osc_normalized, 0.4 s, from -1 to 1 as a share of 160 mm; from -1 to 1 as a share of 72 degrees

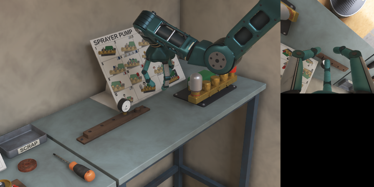R 536 52 165, 0 -1 -100, -14 99 -1, 40, tips 0 -29 153, 24 14 152, -24 14 152. Base. Camera -317 897 707, 68 -59 -44, -67 -74 -3

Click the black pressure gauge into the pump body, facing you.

[0.001, 0.323, -0.180, 0.001, 0.001, -0.053, 0.43, 0.000, 0.000, 0.000, 0.000, 0.000, 0.000, 0.000, 0.000, 0.000, 0.000, 0.000, 0.000]
